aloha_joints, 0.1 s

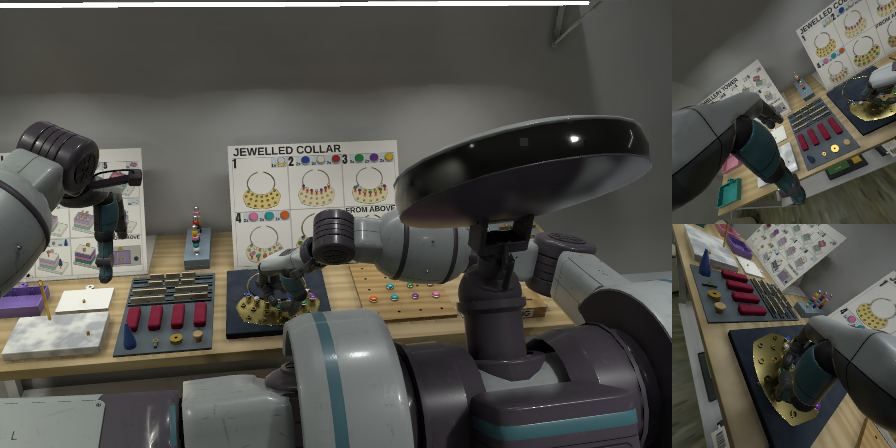R joints 109 19 -79 107 45 -71 49, 701 199 28, 6 4 -100, 78 63 7, 0, tips 24 42 134, 27 70 136, 9 55 79. L joints 97 94 -41 120 85 -74 29, 603 495 251, 0 0 -100, -100 0 0, 119, tips 21 14 152, 30 -130 154, 6 -130 154. Torso joints 284. Base. Camera -352 283 795, 87 -17 -47, -18 -98 2
[1.694, 1.640, -0.707, 2.102, 1.479, -1.293, 0.507, 1.00, 0.021, 0.014, 0.152, 0.030, -0.130, 0.154, 0.006, -0.130, 0.154, 1.897, 0.330, -1.387, 1.871, 0.787, -1.242, 0.861, 0.00, 0.024, 0.042, 0.134, 0.027, 0.070, 0.136, 0.009, 0.055, 0.079, 0.284, 0.000, 0.000, 0.000]

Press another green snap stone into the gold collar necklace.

[1.693, 1.640, -0.707, 2.100, 1.479, -1.293, 0.506, 1.00, 0.021, 0.014, 0.152, 0.030, -0.130, 0.154, 0.006, -0.130, 0.154, 1.889, 0.330, -1.391, 1.868, 0.779, -1.236, 0.860, 0.00, 0.025, 0.049, 0.131, 0.028, 0.063, 0.132, 0.009, 0.055, 0.079, 0.284, 0.000, 0.000, 0.000]
